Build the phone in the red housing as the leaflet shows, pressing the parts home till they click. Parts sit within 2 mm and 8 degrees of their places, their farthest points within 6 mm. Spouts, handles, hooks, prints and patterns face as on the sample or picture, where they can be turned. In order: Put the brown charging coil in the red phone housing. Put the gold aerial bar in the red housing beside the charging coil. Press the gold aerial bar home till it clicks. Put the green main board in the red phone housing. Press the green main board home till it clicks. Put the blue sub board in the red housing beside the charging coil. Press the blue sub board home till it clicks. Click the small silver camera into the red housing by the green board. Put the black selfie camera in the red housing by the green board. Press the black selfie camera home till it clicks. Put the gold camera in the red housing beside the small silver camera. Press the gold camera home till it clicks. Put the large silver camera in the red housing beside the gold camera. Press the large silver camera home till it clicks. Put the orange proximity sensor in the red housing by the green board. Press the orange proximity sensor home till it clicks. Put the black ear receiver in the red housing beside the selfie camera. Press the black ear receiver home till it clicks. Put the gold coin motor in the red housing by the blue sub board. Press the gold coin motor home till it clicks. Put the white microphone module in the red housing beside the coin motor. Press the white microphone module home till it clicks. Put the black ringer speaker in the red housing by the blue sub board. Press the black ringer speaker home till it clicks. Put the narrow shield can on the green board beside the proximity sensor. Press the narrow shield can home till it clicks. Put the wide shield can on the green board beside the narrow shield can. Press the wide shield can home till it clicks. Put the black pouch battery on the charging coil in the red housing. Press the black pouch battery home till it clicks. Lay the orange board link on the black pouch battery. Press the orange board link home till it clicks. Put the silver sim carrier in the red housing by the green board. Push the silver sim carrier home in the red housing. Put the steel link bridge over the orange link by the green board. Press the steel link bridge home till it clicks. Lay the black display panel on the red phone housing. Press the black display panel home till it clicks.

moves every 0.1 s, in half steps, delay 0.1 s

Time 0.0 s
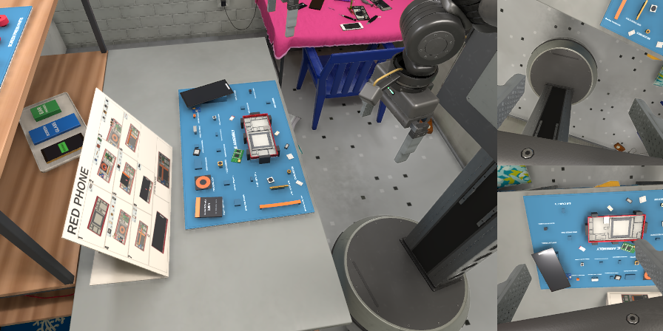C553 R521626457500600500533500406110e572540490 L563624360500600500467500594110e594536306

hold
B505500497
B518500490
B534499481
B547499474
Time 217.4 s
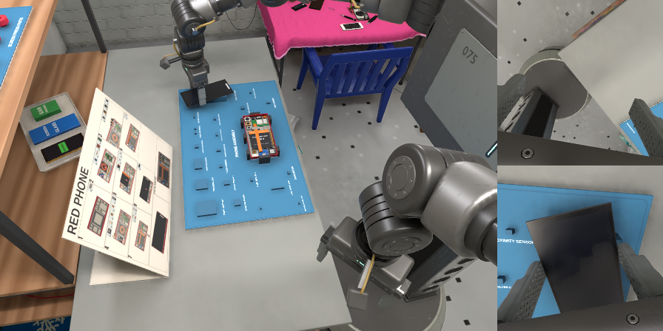C553 R459701472500600500456500590077e515605472 L545651301500600500424500565110e565552250

R516474484500490500500
R527478473500480500500
R538484463500474500500e518470532
R547488452500466500500e518474532
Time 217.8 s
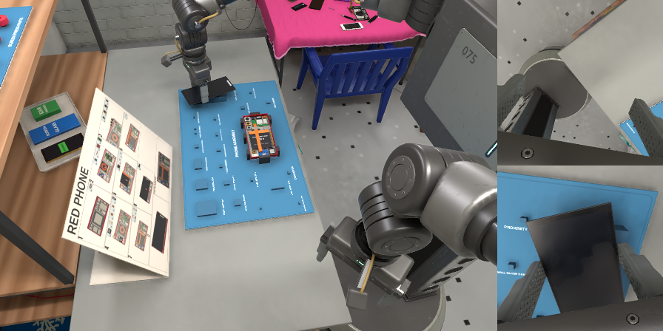C553 R463696468500600500449500586077e518600478 L545651301500600500424500565110e565552250

R556492445500462498500e517478528 Le502500500
R563492438500456498500
R567494432500452498500
R572494427500448500500
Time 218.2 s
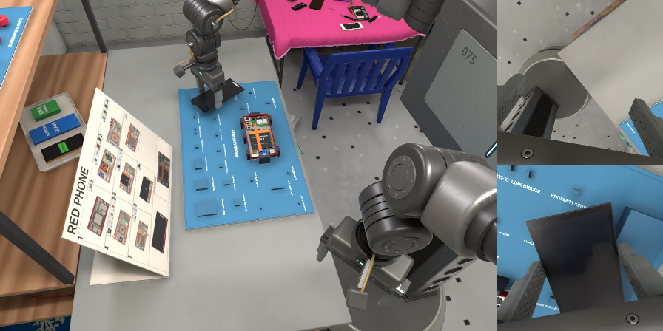C553 R474694457500600500428500569077e521596483 L545651301500600500424500565110e565552250

R574496425500448500500
R576498425500448498500
R576500425500448498500
R574504427500448498500
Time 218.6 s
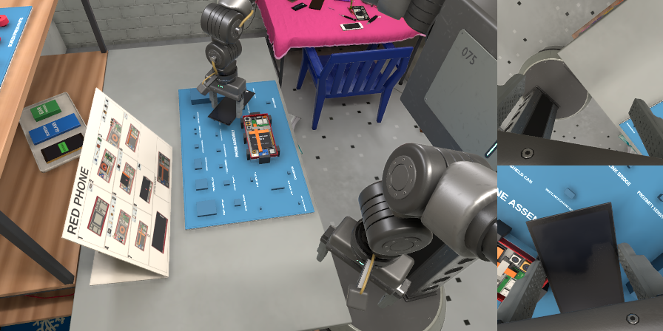C553 R486694445499600501410499544077e522595484 L545650301500600500424500565110e565552250

R570504430500450498500
R567504434500452498500e480498470
R559504439498456500500e480496466
R552506448498462500500
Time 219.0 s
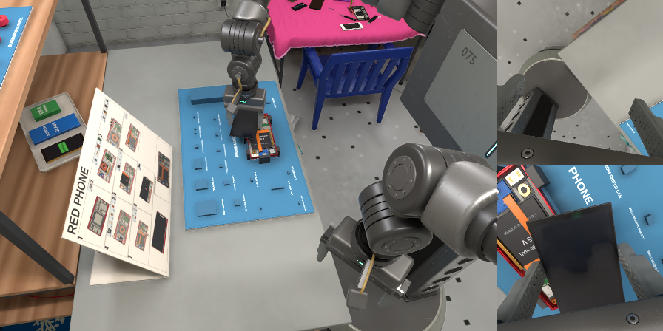C553 R501695430500600500400500507077e518595478 L545651301500600500424500565110e565553250

R545508457500468500500
R535508468500476498500
R523506475500484500500
R513502486500492500500
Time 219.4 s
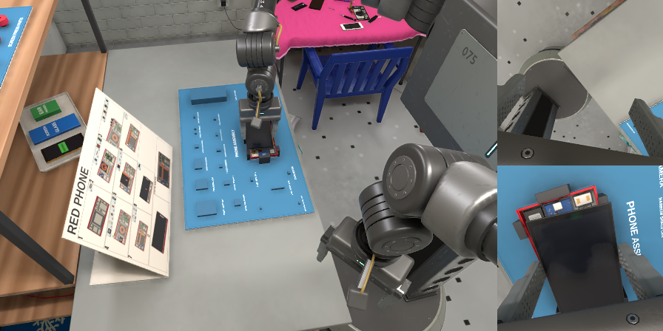C553 R509696422500600500401500487077e515596473 L545651301500600500424500565110e565552250

hold
hold
hold
R500500500
hold
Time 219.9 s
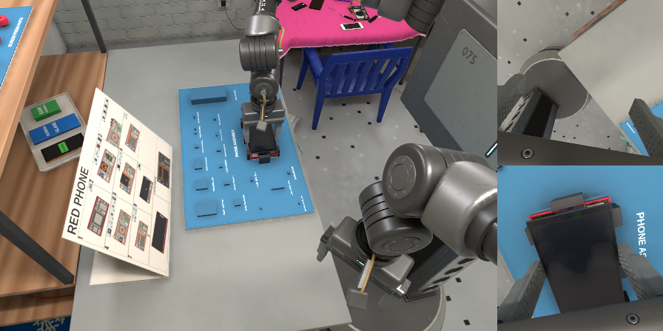C553 R511697421500600500401500485077e515597473 L545651301500600500424500565110e565552250

hold
R498500500
hold
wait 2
R502504498
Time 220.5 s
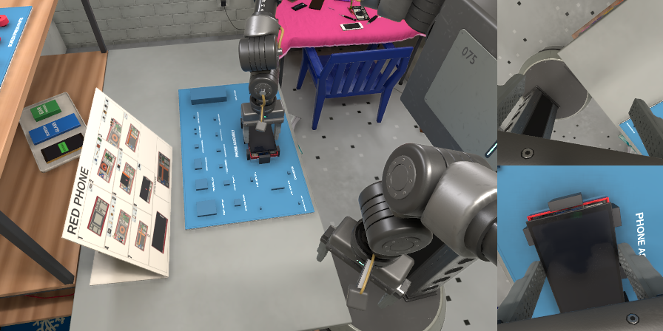C553 R510697421500600500401500485077e515597473 L545651301500600500424500565110e565552250

R502508498
R502512500
R500512500
hold
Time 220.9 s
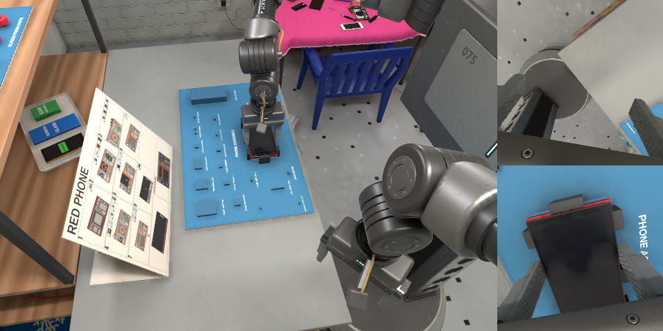C553 R510699420500600500401500485077e515598472 L545651301500600500424500565110e565552250

R500504500500500500510
R500500500500500500504
hold
hold
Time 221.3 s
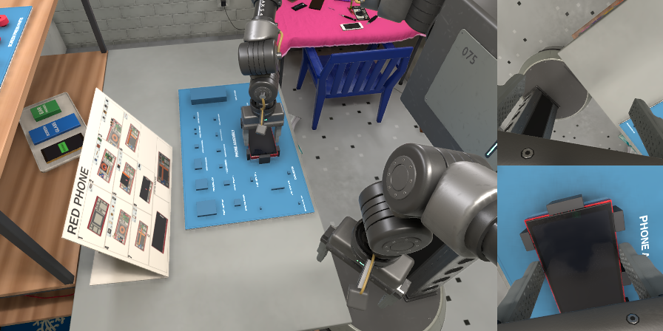C553 R510700420500600500401500485081e515599472 L545650301500600500424500565110e565552250

hold
R502494500
R500490504
R495492531
R492496553
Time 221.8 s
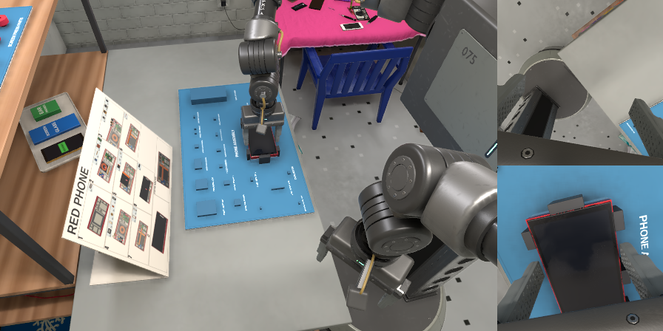C553 R510698421500600500401500485081e516598474 L545651301500600500424500565110e565552250

R494500549
hold
hold
R500498496500500500460
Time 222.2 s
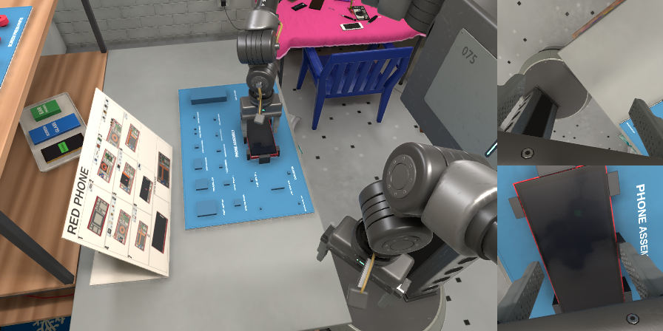C553 R509698429500600500401500485081e519598479 L545650301500600499424500565110e565552250

R500498498500500500460
R500500500500500500460
hold
hold
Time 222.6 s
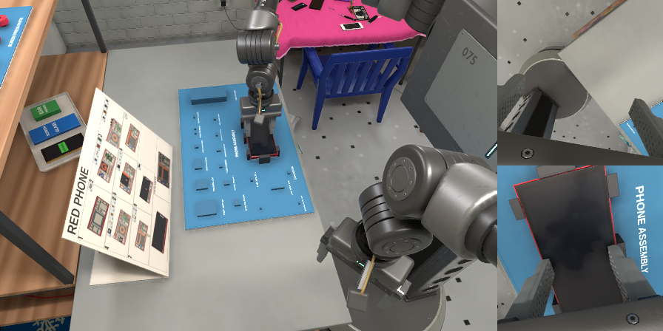C553 R509698428500600500401500485044e519598479 L545651301500600500424500565110e565552250

hold
hold
R502502500
R500506500
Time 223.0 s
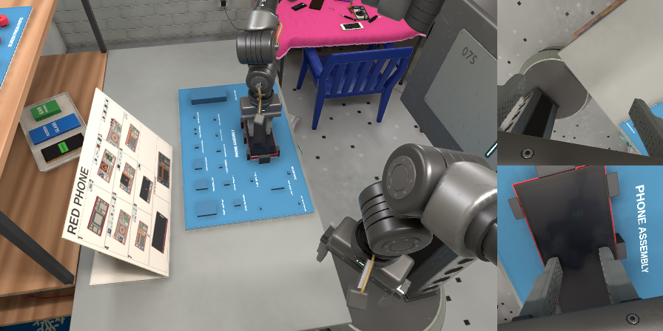C553 R509698428500600500401500485040e519598479 L545651301500600500424500565110e565552250

R500510500
R500512500
R500514500
R500518500
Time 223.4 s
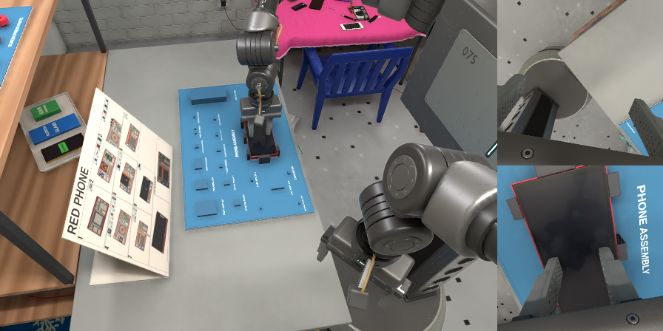C553 R509699428500600500401500485040e519598479 L545650301500600500424500565110e565552250

R500522500
R500524500
R500524500
hold
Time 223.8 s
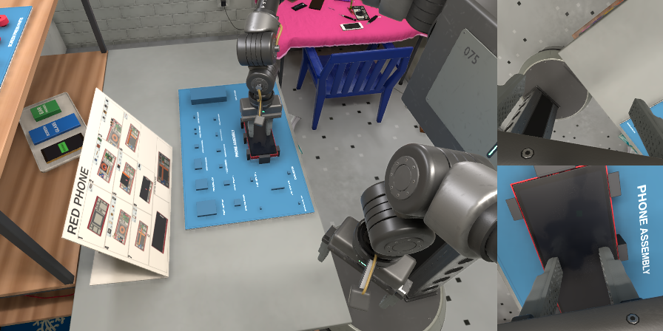C553 R509699428500600500401500485040e519599479 L545650301500600500424500565110e565552250

hold
R500510500
R500496504
R498488516
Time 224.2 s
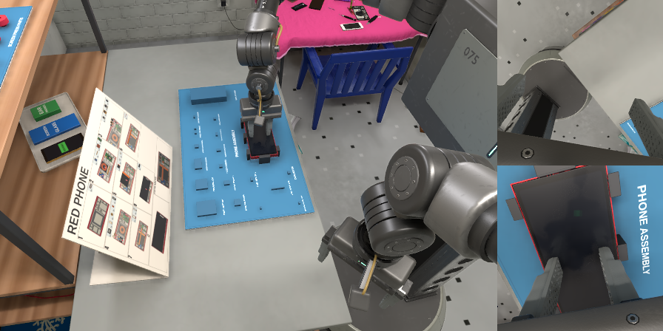C553 R509699428500600500401500485040e519599479 L545651301500600500424500565110e565553250

R494482535500502500540
R490482557500506500540
R487484576500508500540e543484557
R481484595500510500540e554482568
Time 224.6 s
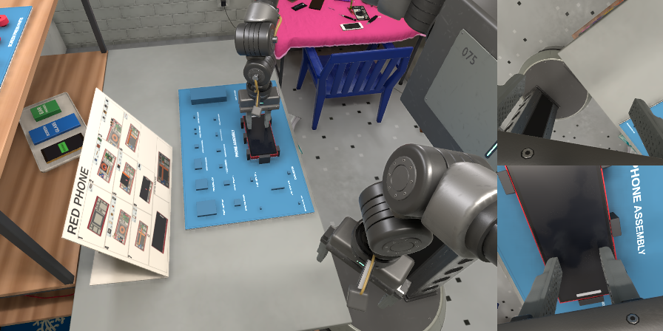C553 R507696438500600500401500488055e524596487 L545650301500600500424500565110e565552250

R476480605500510500540e560484568
R476476609500512500540e564490565
R480476609500512500500e561494555
R481478601502510502500e554496546
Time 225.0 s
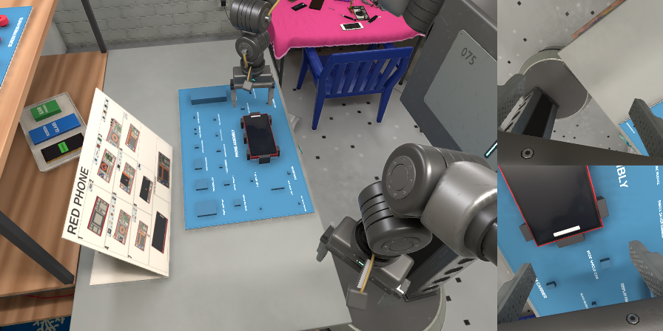C553 R503692459500600500400500495110e536594500 L545651301500600500424500565110e565553250

R482480591502508502500e547494539
R484486572500508500500
R488488552500506500500
R493494527
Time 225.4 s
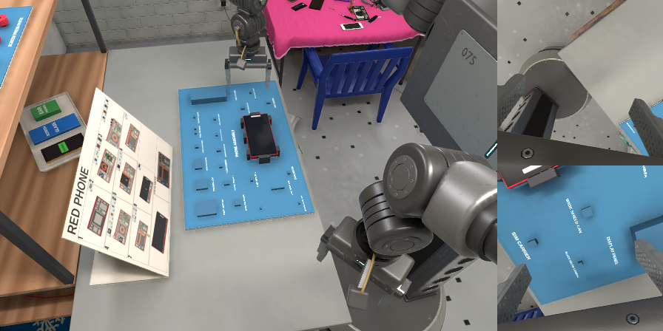C553 R500689473500600500400500501110e544593506 L545650301500600500424500565110e565553250

hold
R500500500
hold
hold
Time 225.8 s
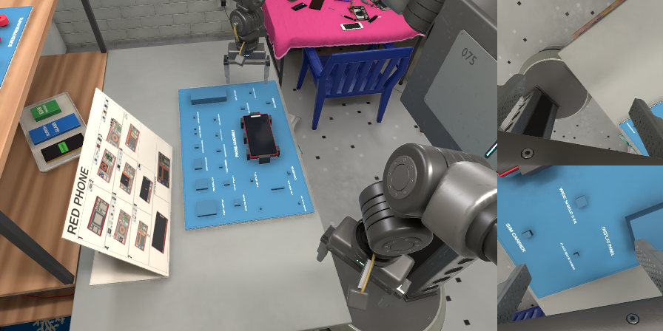C553 R499689475500600500400500501110e544593506 L545650301500600500424500565110e565553250

hold
hold
hold
hold
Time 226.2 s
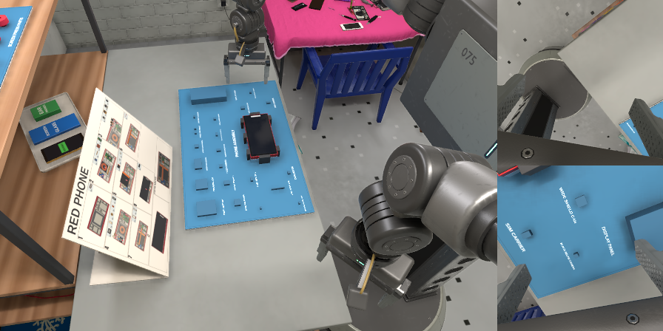C553 R499689475500600500400500501110e544593506 L545650301500600500424500565110e565553250

hold
hold
hold
hold
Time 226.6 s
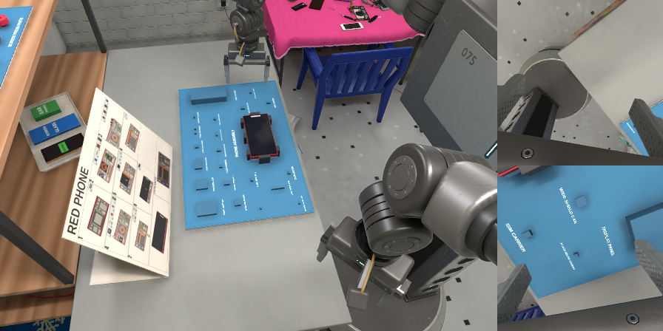C553 R500689475500600500400500501110e544593506 L545650301500600500424500565110e565553250

done
